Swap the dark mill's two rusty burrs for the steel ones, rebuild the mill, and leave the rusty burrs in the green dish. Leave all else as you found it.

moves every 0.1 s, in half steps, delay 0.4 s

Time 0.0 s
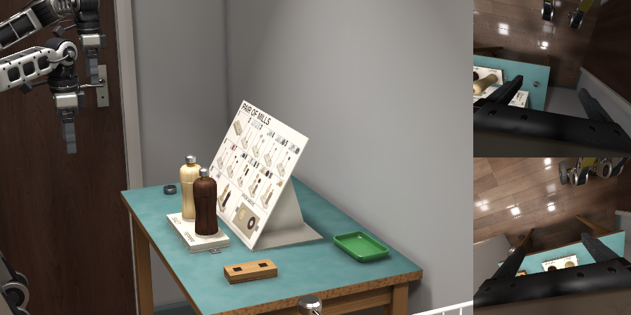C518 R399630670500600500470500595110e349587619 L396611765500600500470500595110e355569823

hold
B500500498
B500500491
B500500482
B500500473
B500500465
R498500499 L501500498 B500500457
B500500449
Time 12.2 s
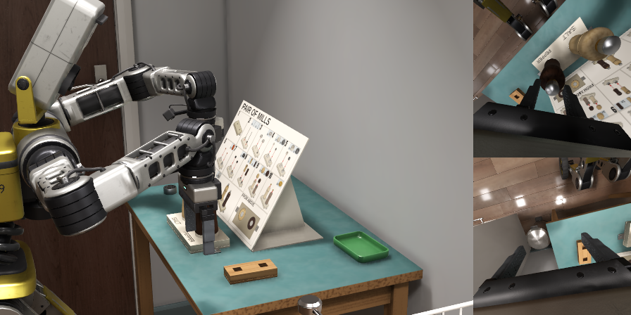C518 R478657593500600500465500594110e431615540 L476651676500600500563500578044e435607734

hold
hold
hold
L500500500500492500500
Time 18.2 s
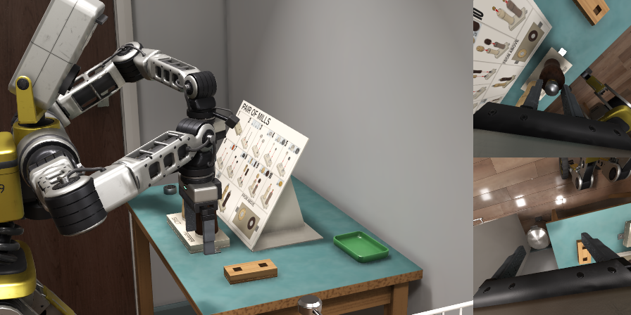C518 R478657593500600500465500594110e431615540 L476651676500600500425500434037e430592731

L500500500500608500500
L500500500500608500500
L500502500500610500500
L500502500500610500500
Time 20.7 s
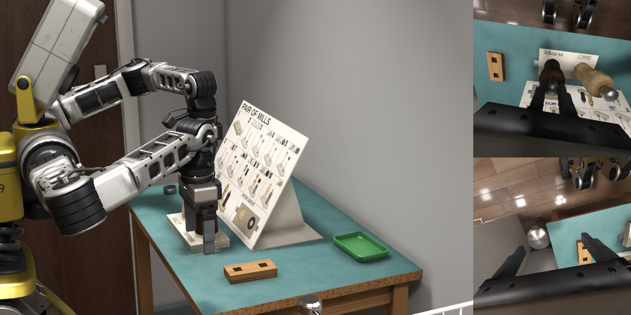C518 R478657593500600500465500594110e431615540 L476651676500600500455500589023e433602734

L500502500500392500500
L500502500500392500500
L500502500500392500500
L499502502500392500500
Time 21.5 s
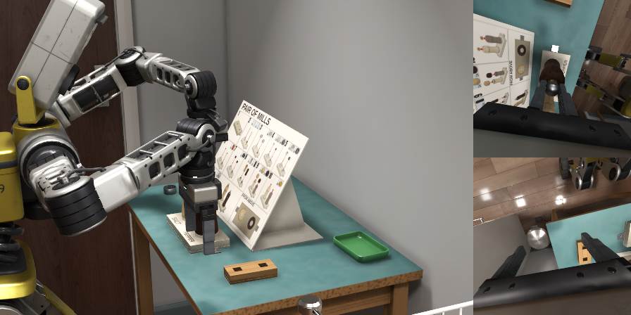C518 R478657593500600500465500594110e431616540 L476651676500600500413500450023e430594732

L498502499500392500500
L498502499500392500500
L498502499500392500500e486474481
L498502499500394500500
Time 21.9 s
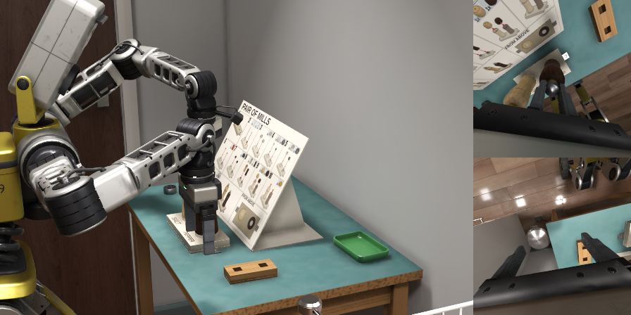C518 R478657593500600500465500594110e431616540 L476651676500600500477500403023e428589729

L498502499500394500500
L498502499500392500500
L498502499500392500500
L498502499500392500500
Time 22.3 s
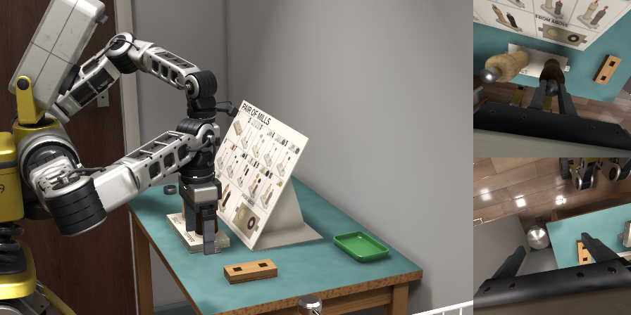C518 R478657593500600500465500594110e431616540 L476651676500600500555500416023e425583726

L498502499500392500500e483476468
L500502500500392500500
L500502500500400500500
L500502500500438500500
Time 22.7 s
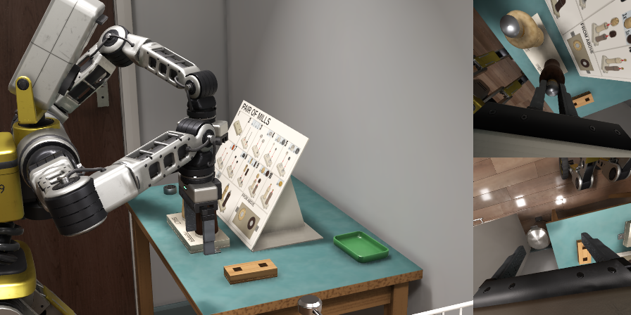C518 R478657593500600500465500594110e431616540 L476651676500600500598500482023e422579721

L500502500500478500500
hold
hold
L501502498500502500513
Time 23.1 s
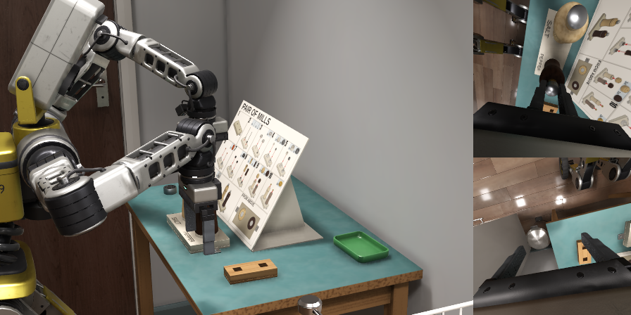C518 R478657593500600500465500594110e431616540 L476651676500600500584500554023e419575715

hold
L500502500
hold
L500498500500524500500
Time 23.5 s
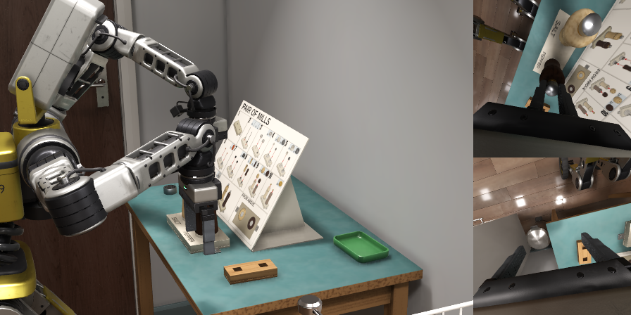C518 R478657593500600500465500594110e431616540 L476651676500600500581500558023e419575715

L500498500500568500500
L500500500500598500500
L500500500500606500500
L500500500500606500500
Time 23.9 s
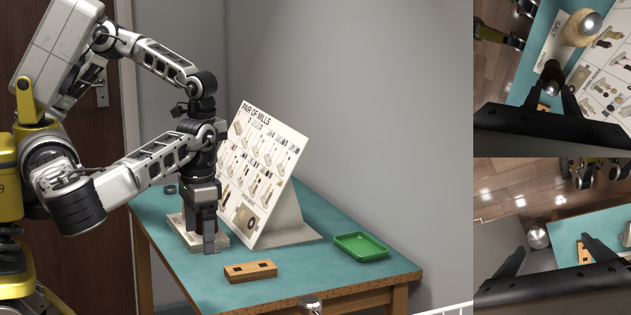C518 R478657593500600500465500594110e431616540 L476651676500600500583500556036e419575715

L502500501500606500500
L500500500500608500500
L500500500500608500500e511518519
L500502500500606500500
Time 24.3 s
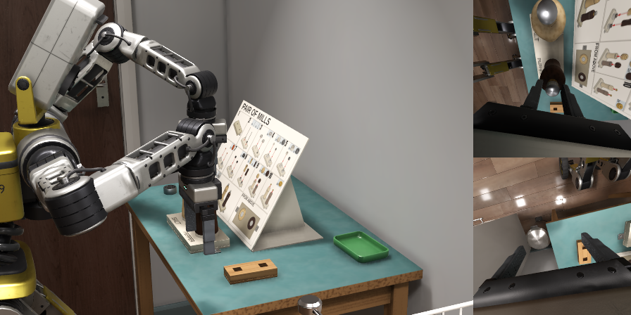C518 R478657593500600500465500594110e431616540 L476651676500600500599500488036e423580722

L500500500500606500500
L500500500500606500500
L500500500500606500500
L500500500500608500500
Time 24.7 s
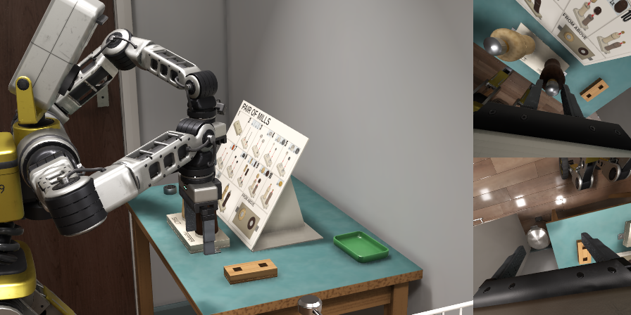C518 R478657593500600500465500594110e431615540 L476651676500600500560500420036e426584726

L500500500498608499500
L500500500500606500500e508518510
L500500500500606500500
L500500500500608500500
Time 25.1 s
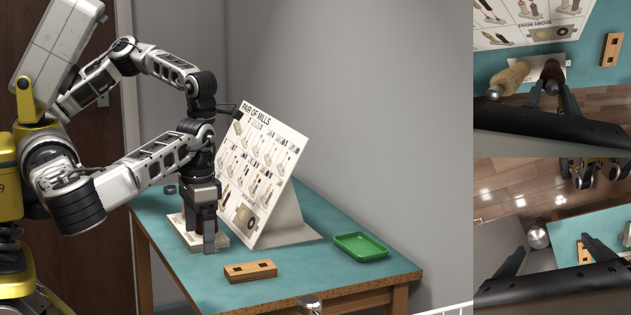C518 R478657593500600500465500594110e431615540 L476651676500600500484500401036e429590730

L500502500500608500500
L500500500500606500500
L500500500500606500500
L500500500500608500500e505514503
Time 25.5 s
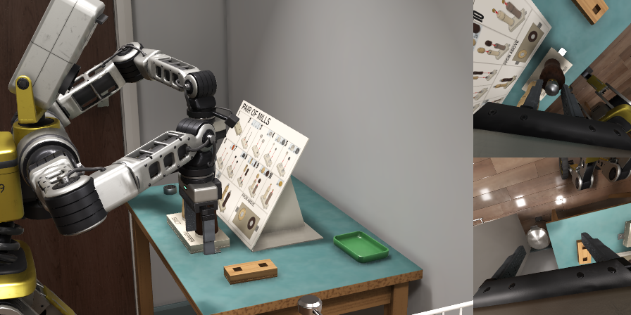C518 R478657593500600500465500594110e431615540 L476651676500600500417500444036e431595732

L500500500500608500500
L500498500500606500500
L500500500500606500500
L500502500500608500500
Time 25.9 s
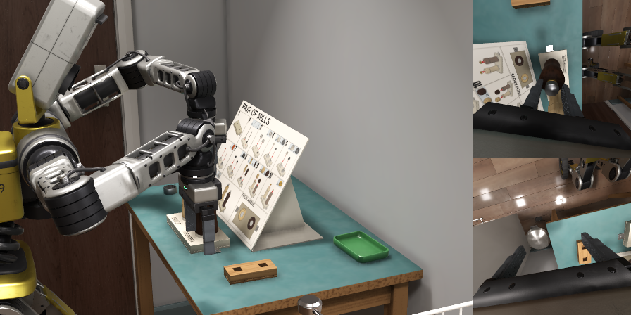C518 R478657593500600500465500594110e431615540 L476651676500600500402500521036e432599734

L500500500500608500500
L500500500500606500500
L500500500500606500500e504508498
L500500500501584498500
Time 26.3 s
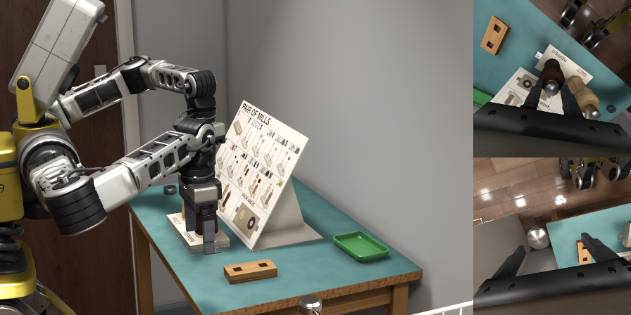C518 R478657593500600500465500594110e431615540 L476651676500600500448500585036e434603734

L501500498501540498500
L500500500500510500500
hold
L500500500500500500477
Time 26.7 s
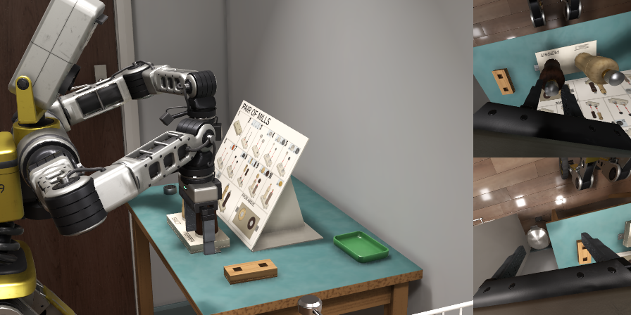C518 R478657593500600500465500594110e431616540 L476651676500600500515500599036e434605735

hold
hold
hold
L500500500500474500500
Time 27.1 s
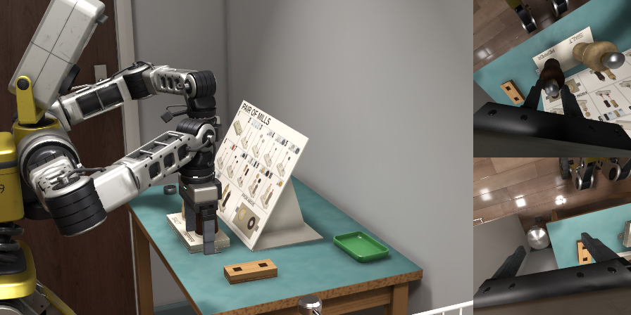C518 R478657593500600500465500594110e431616540 L476651676500600500533500594036e435606735

L500500500500432500500
L500500500500402500500
L500500500500394500500
L500500500499392502500
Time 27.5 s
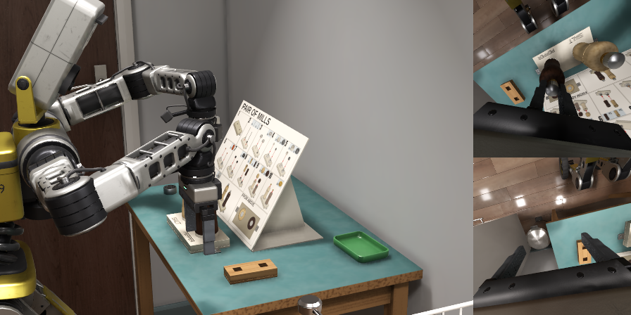C518 R478657593500600500465500594110e431616540 L476651676500600500531500595024e434605735

L500500500500392500500e492480497
L500500500500392500500
L500500500500392500500
L500500500500392500500
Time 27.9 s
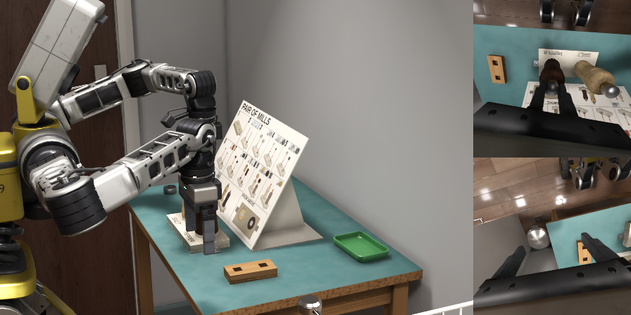C518 R478657593500600500465500594110e431616540 L476651676500600500461500592024e434603734

L500500500500392500500
L500500500500392500500e492476495
L500500500500392500500
L500500500500392500500
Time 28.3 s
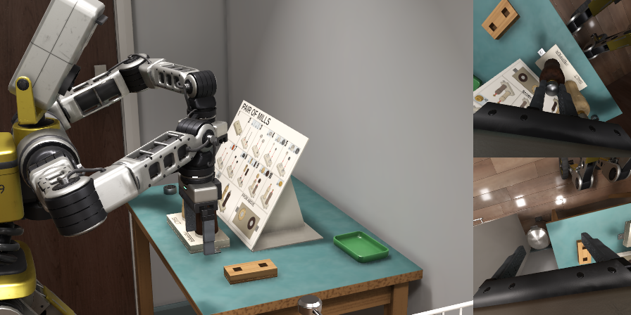C518 R478657593500600500465500594110e431616540 L476651676500600500406500535024e432599733

L500500500500392500500
L500500500500392500500
L500500500500392500500e488474490
L500502500500392500500
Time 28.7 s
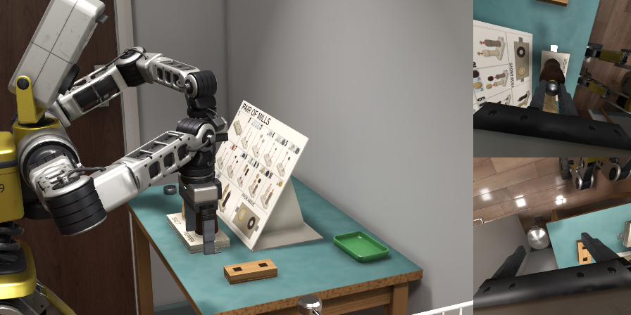C518 R478657593500600500465500594110e431615540 L476651676500600500410500456024e431594732

L500502500500392500500
L500502500500392500500
L500502500500392500500
L498502499500392500500
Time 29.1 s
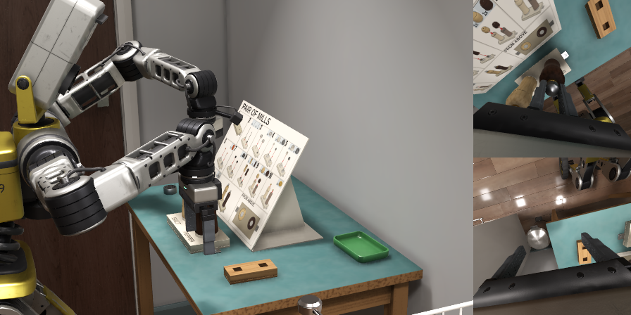C518 R478657593500600500465500594110e431615540 L476651676500600500471500404024e428589730

L498502499500392500500e484474478
L500502500500392500500
L500502500500392500500
L500502500500392500500
